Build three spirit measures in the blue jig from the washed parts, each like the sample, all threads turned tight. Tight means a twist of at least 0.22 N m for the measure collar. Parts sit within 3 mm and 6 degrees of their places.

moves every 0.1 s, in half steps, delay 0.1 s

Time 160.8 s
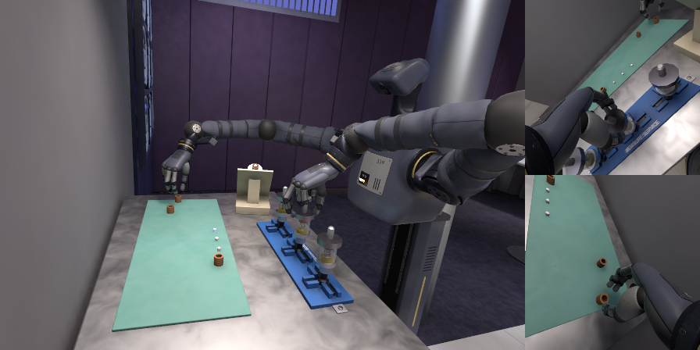C516 R434594507500600500457500410031t515524624i524570625m506569626r490540566l478539560e510544570 L534576431501600500600499499044t516483624i524424625m506424625r491460558l479461553e600510363

L499500498501578502500
L499500498501576502500
L499500498503576501500r500499499l500499499
L499500498502576499500
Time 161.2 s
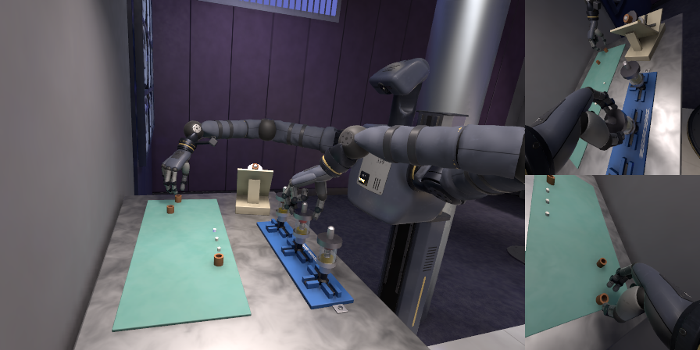C516 R434594507500600500457500410031t515524624i524570625m506569626r490540566l478539560e510544570 L534576431500600500577500436044t515483624i525424625m506424625r490459557l478460552e606522355

L499500498500582500500
L498502501500590500500r500498499l500499500
L498502501502596499500
L498502501502602499500e422520527
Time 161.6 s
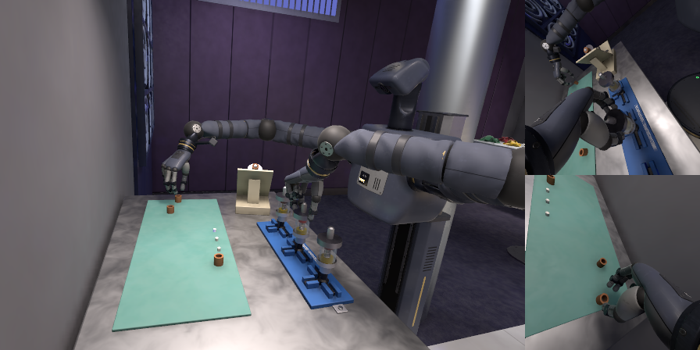C516 R434594507500600500457500410031t515524624i524570625m506569626r490540566l478539560e510544570 L534576431499600499522500402044t515483624i525424625m506424625r490457556l478459551e595530356

L498500501502606499500
L498500501499608498500
L498502501499606498500e413504553
L501500502499596498500
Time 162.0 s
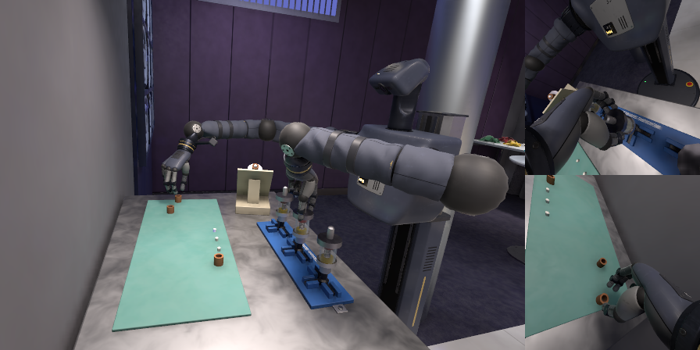C516 R434594507500600500457500410031t515524624i524570625m506569626r490540566l478539560e510544570 L534576431499600500445500417044t515483624i525424625m506424625r490457556l478458551e577532366

L501500502499582498500
L500500500499564498500e458502535
L500500500500544500500
L501500502500522500500
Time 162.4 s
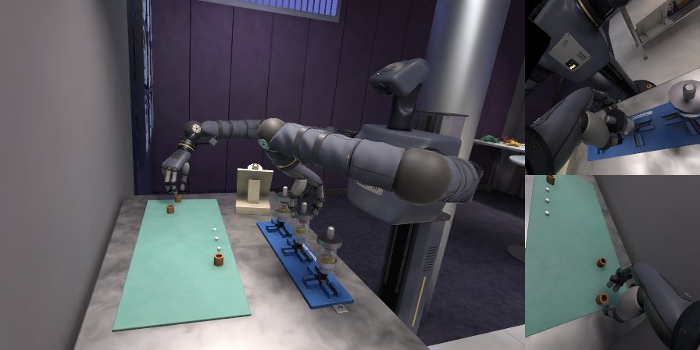C516 R434594507500600500457500410031t515524624i524570625m506569626r490540566l478539560e510544570 L534576430500600501410500455044t515483624i525425625m506424625r490457556l478458551e569533372

hold
hold
Lt500490499i499504500m500505499
L500500500499498498500t500498500i500501500m500501500
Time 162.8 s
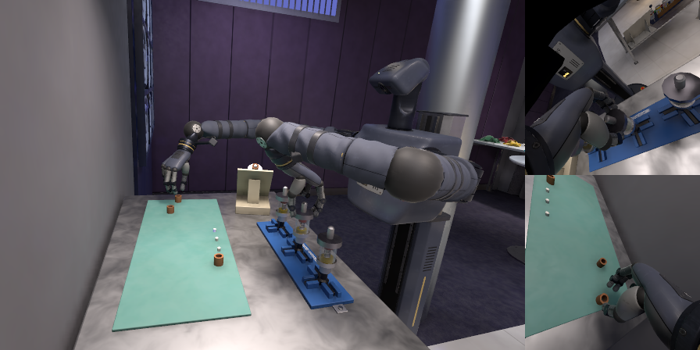C516 R434594507500600500457500410031t515524624i524570625m506569626r490540566l478539560e510544570 L534576431500600501407500464044t515483624i525424626m506424625r490457556l478458551e567533373

Lt500501500i500499500m500499500
L501500502500494500500t500502500i500498500m500498500
L500500500500478500500t500503500i500496500m500497500
L500500500500460500500t500505500i500494500m500495500r500501501l500501501e523494481
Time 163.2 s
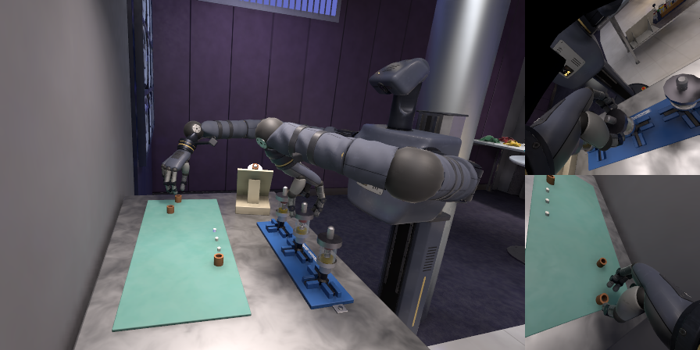C516 R434594507500600500457500410031t515524624i524570625m506569626r490540566l478539560e510544570 L534576431500600500408500460048t515486624i525422626m506422625r490457556l478458551e567533373

L500500500500438500500t500504500i499494500r500501502l500500503
L500498500500420500500t500502500i499497500r500502506l500501504
L502498499500406500500i499500500m501499500r500501504l501503504e570496450
L502500499501398502500r500502506l501502504
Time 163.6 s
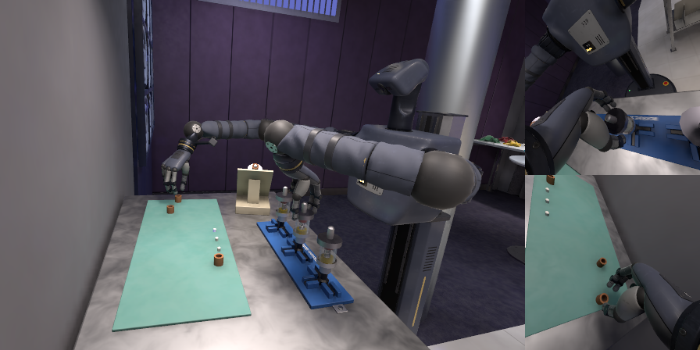C516 R434594507500600500457500410031t515524624i524570625m506569626r490540566l478539560e510544570 L534576431500600500441500420057t515489625i524416626m506417625r490459560l478459555e575533367

L502500499501394502500r500501505l501501504e589486454
L500498500503392501500
L500498500503396501500r500500502
L500500500500402500500e569464486
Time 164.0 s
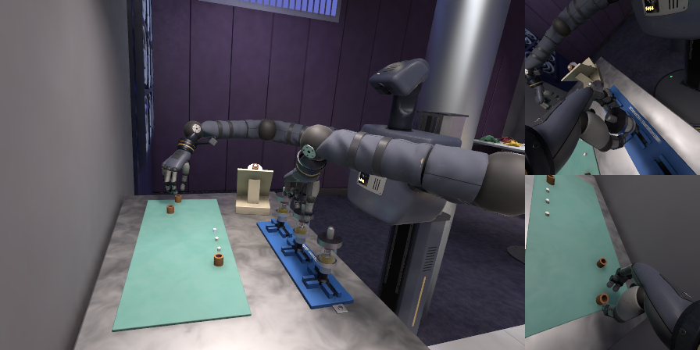C516 R434594507500600500457500410031t515524624i524570625m506569626r490540566l478539560e510544570 L534576431500600500527500404057t515489625i524417626m507417625r490460565l479461559e598529356

L500498500500410500500
L501498502501420502500e538454505
L501500502501426502500
L500498500500426500500
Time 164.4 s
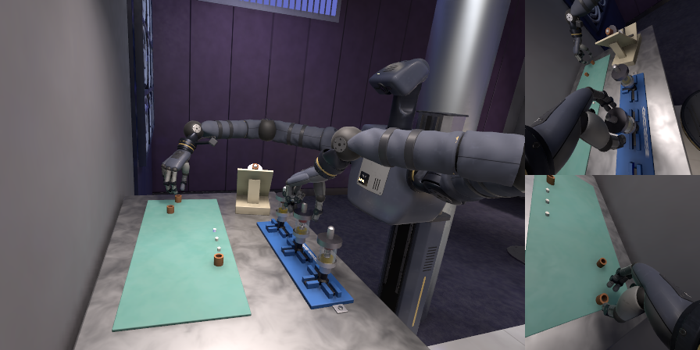C516 R434594507500600500457500410031t515524624i524570625m506569626r490540566l478539560e510544570 L534576431500600500579500439057t515489625i524417626m507417625r490460566l479461559e606519356

L500498500500426500500
L500500500500424500500e475470520
L500500500500418500500
L498500501502412499500
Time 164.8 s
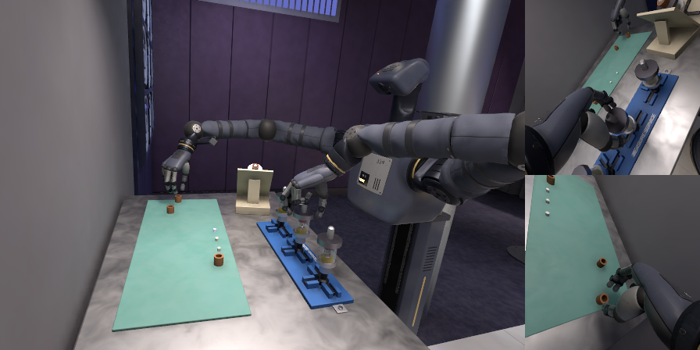C516 R434594507500600500457500410031t515524624i524570625m506569626r490540566l478539560e510544570 L534576430500600500600500493057t515489625i524417626m507417625r490460566l479461559e602511361

L498500501502406499500
L499500503499398498500e420436584
L499500503499392498500
L500500500499392498500e425454595
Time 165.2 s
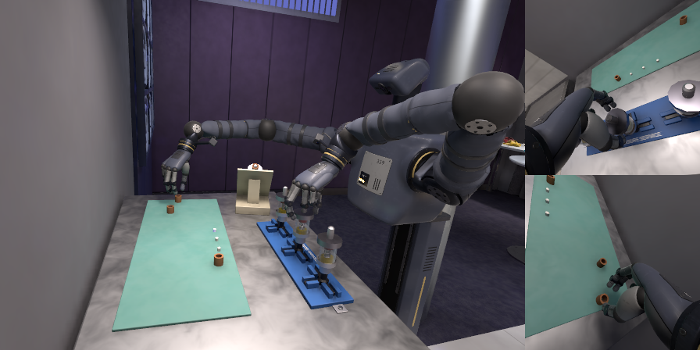C516 R434594507500600500457500410031t515524624i524570625m506569626r490540566l478539560e510544570 L534576431499600501583500556057t515489625i524417626m507417625r490460566l479461559e590502372

L502500499499398498500
L502500499498406497500t500499500m500501500
L503500501501422497500t500500499i500504500m500505500
L501500502501442497500t500500499
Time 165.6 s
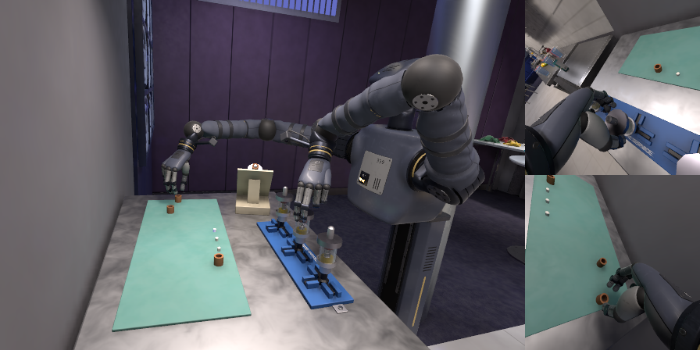C516 R434594507500600500457500410031t515524624i524570625m506569626r490540566l478539560e510544570 L534576430499600500523500597057t515489624i524417626m507418625r490460566l479461559e576495390

L500500500499464498500t500501500i500504500m500505500
Li500505500m500505500
L503500501502500499500i500505500m500505500
L503500501502504499500i500506500m500501500
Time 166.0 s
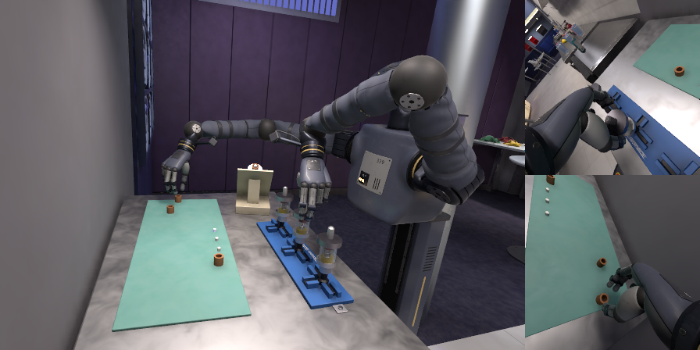C516 R434594507500600500457500410031t515524624i524570625m506569626r490540566l478539560e510544570 L534576430500600500501500600051t515490624i524424626m507424626r490460566l479461559e572495394

L500500500500516500500i500506499e508494498
L498500501500532500500i500503499
L501500502500552500500t500494500i500503499m500503499
L501500502501572502500t501488499i499505499m500506498r500500498l500500498
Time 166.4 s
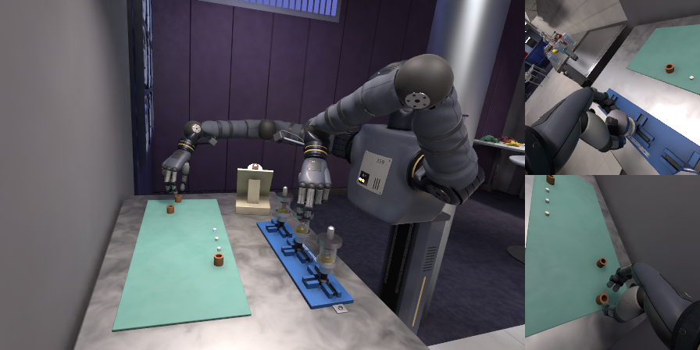C516 R434594507500600500457500410031t515524624i524570625m506569626r490540566l478539560e510544570 L534576431500600500525500597048t515489624i524427625m507425625r490460566l479461559e575495391

L500500500501590502500t501483498i499508499m500508498r500500497l501500497e547512438
L500500500500600500500i499509498
L500500500500606500500t500484498i499511498m499508498r500500497l501499497
L500500500501608502500r500500497e582554408
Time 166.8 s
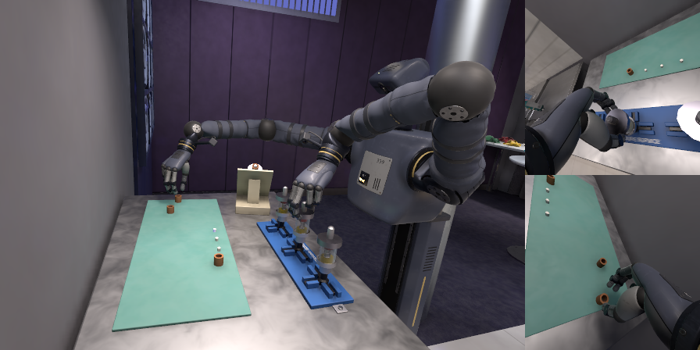C516 R434594507500600500457500410031t515524624i524570625m506569626r490540566l478539560e510544570 L534576431501600500578499562045t515487624i524427625m507427625r490460563l479461556e583498380

L502500499501602502500l500500498
L502498499501594502500r500500497l500500498
L500498500501588502500e560556449
L500498500501584502500
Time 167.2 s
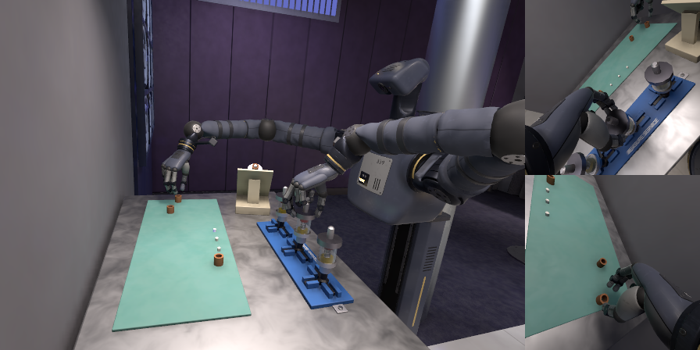C516 R434594507500600500457500410031t515524624i524570625m506569626r490540566l478539560e510544570 L534576431500600500599500483045t515487624i524427625m506427625r490460559l479460553e602514360

L500500500500578500500t500483498r500499498l500499498
L499500498502576499500
L500498500502576499500
L500498500502576499500r499499499l500499499
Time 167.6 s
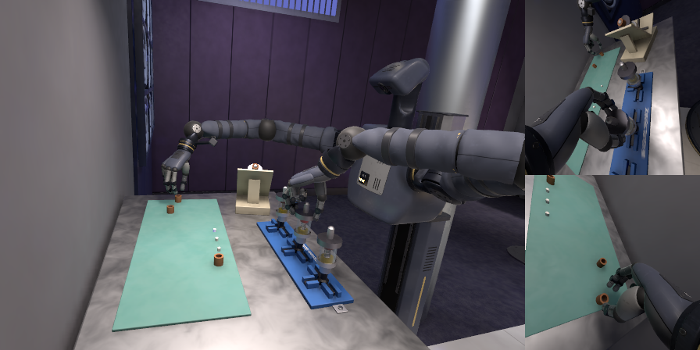C516 R434594507500600500457500410031t515524624i524570625m506569626r490540566l478539560e510544570 L534576431500600500577500436045t515487624i524427625m506427625r491459557l479459551e606521356

L500500500500582500500
L500500500500590500500
L500500500500594500500r500498499
L500502500500602500500e424520525
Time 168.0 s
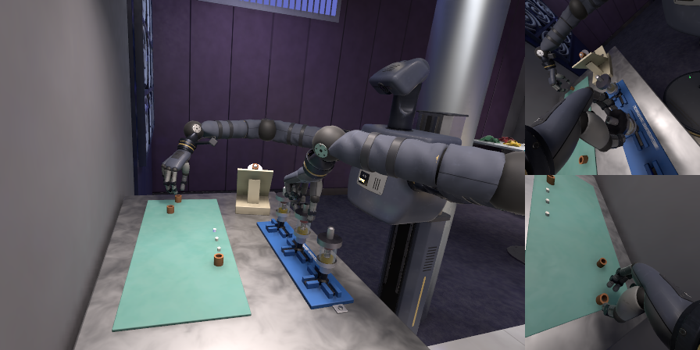C516 R434594507500600500457500410031t515524624i524570625m506569626r490540566l478539560e510544570 L534576431500600500522500402045t515487624i524427625m506427625r490458556l478458551e599529355

L500502500500606500500
L500500500500608500500e412506547
L500500500498606501500
L500502500498596501500
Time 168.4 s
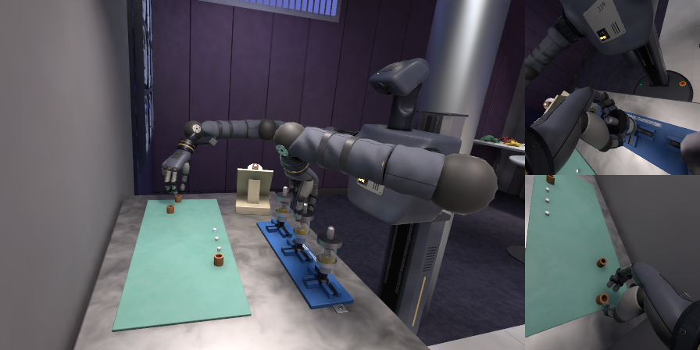C516 R434594507500600500457500410031t515524624i524570625m506569626r490540566l478539560e510544570 L534576431499600501437501423045t515487624i524428625m506427625r490457556l478458551e577533365

L500500500497582499500e442496547
L500500500497564499500
L500500500497544499500
L501500497498520501500
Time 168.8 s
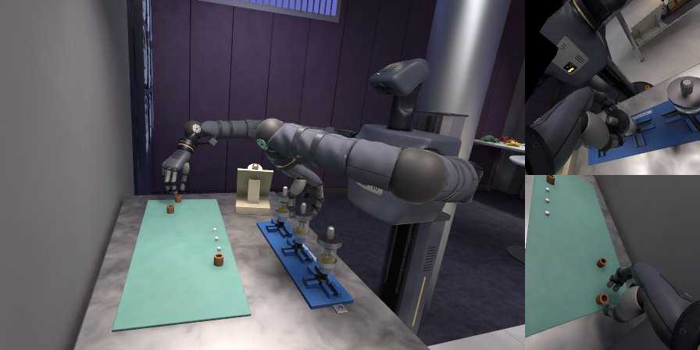C516 R434594507500600500457500410031t515524624i524570625m506569626r490540566l478539560e510544570 L534576431500600501407501462045t515487624i524428625m506427625r490457556l478458551e567533373

hold
hold
L500500500
hold
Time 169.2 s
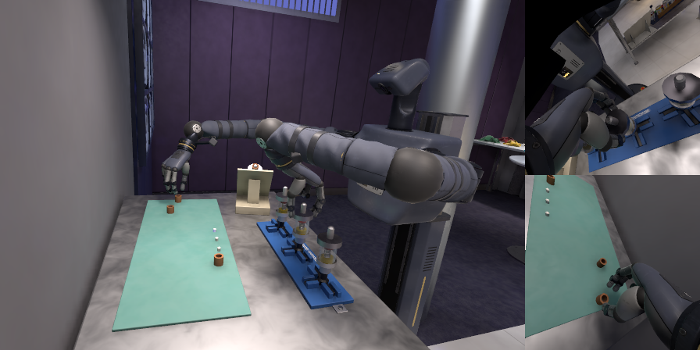C516 R434594507500600500457500410031t515524624i524570625m506569626r490540566l478539560e510544570 L534576431500600501407500464045t515487624i524427625m506427625r490457556l478458551e567533374

Lt499490499i500506499m500504499
Lt500498500i500501500m500501500
L500500500500498500500t500501500i500499500m500499500
Lt500502500i500497500m500498500
L500500500500490500500t500503500i500497500m500496500
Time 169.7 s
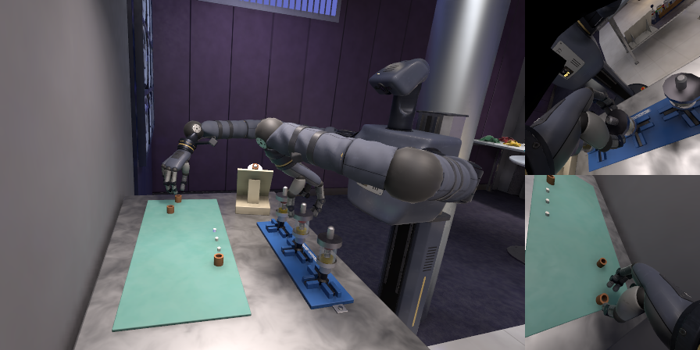C516 R434594507500600500457500410031t515524624i524570625m506569626r490540566l478539560e510544570 L534576431500600501407500463049t515489624i524425625m506425625r490457556l478458551e567533374

L500500500500474500500t500505500i500492500m500492500r500501501l500501501
L500500500500454500500t500502500m500492500r500501502e528496476
L500500500500432500500t500499500m500494500r500502506l500501504
L502498499500416500500t500497500m500498500r500501504
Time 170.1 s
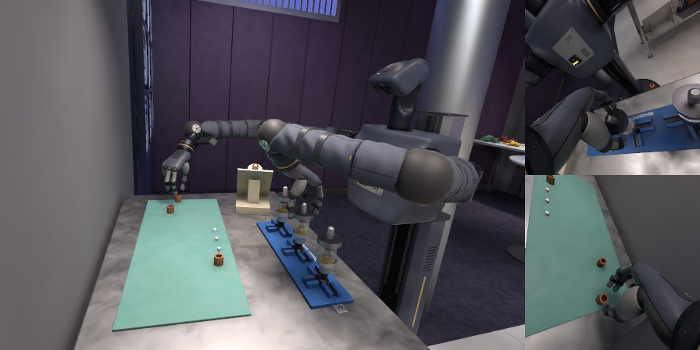C516 R434594507500600500457500410031t515524624i524570625m506569626r490540566l478539560e510544570 L534576431500600500420500440060t515492624i524418625m506417625r490458557l478459552e570533371

L502498499500404500500m500501500r500503504l501501506e575494449
L500498500501396502500r500501505
L500500500501392502500l501501504e590484456
L502500499503394501500r500499503
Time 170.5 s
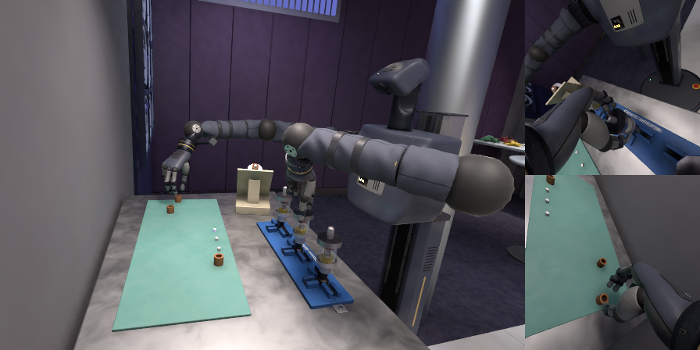C516 R434594507500600500457500410031t515524624i524570625m506569626r490540566l478539560e510544570 L534577431500600499494499400057t515490624i524418625m506417625r490460565l479461558e590531358

L500498500503398501500
L500498500500404500500e564460489
L501498502500414500500
L501498502501422502500e534456505
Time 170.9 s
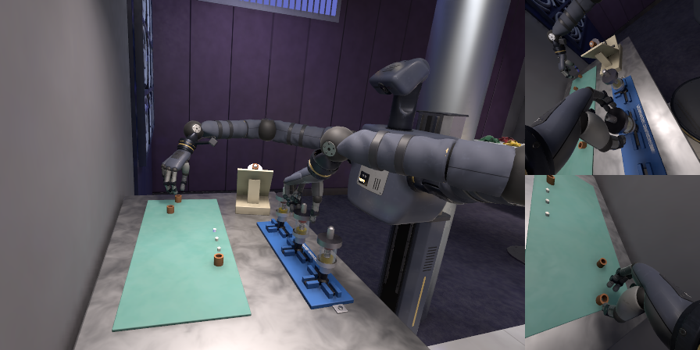C516 R434594507500600500457500410031t515524624i524570625m506569626r490540566l478539560e510544570 L534576431500600500562500421057t515490624i524418625m506417625r490460566l479461559e604524355

L500500500501426502500
L500500500500426500500
L501500502500424500500e489446528
L501500502500422500500e476438538
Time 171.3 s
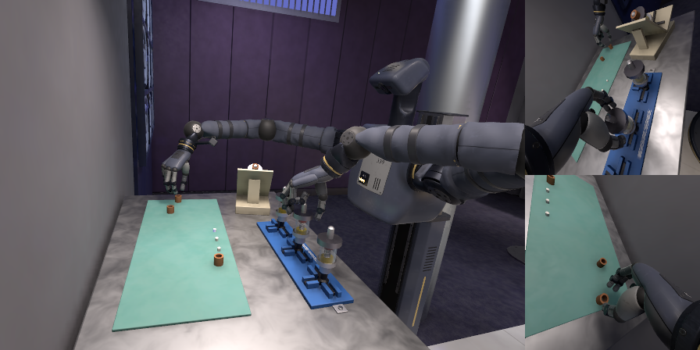C516 R434594507500600500457500410031t515524624i524570625m506569626r490540566l478539560e510544570 L534576431500600500595500468057t515490624i524418625m506417625r490460566l479461559e605513359

L498498501500418500500
L498498501501412497500e442438559
L500500500501402497500
L500500500499394498500e423436592
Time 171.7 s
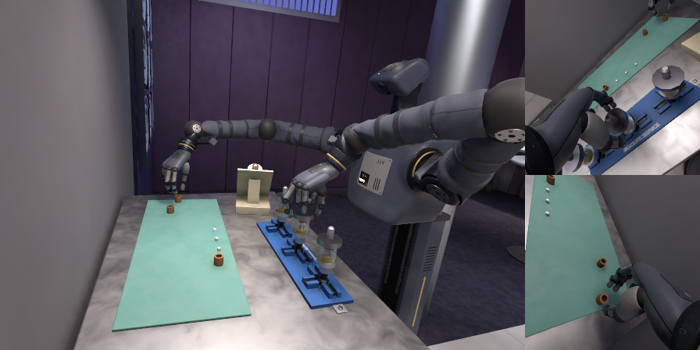C516 R434594507500600500457500410031t515524624i524570625m506569626r490540566l478539560e510544570 L534576430500600501594499534057t515490624i524418625m506417625r490460566l479461559e594500371

L498500501499392498500
L498500501499392498500e431462594
L501502502499400498500
L503500501499410498500t500497500i500503500m500503500
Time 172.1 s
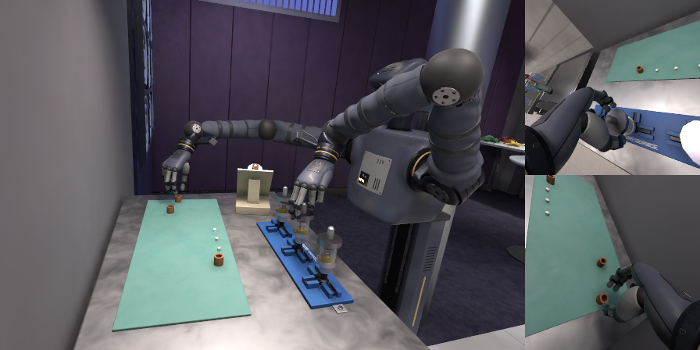C516 R434594507500600500457500410031t515524624i524570625m506569626r490540566l478539560e510544570 L534576430499600501541500591057t515490624i524418625m506417625r490460566l479461559e579491391

L503500501501428497500t500495500i500505500m500505500
L503500501502448499500t500495500i500505500m500505500
L502502499500474500500t500495500i500505500m500505500
Lt501501500i500505500m500505500
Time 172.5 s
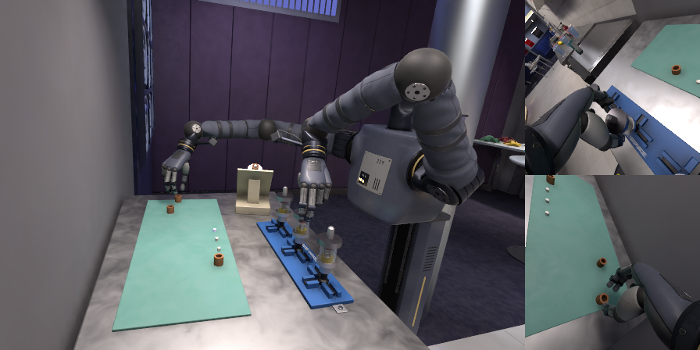C516 R434594507500600500457500410031t515524624i524570625m506569626r490540566l478539560e510544570 L534576431499600500501500600049t514486624i524423625m506423625r490460566l479461559e574492397

L500500500t501501500i499500500m500505500
L500500500502504499500t501496500i500501500m500501500
L500500500500520500500t501488499i500503499m500502499r500500498l500500499e510494496
L500500500500538500500t501482498i500507499m500505498r500500497l500500497
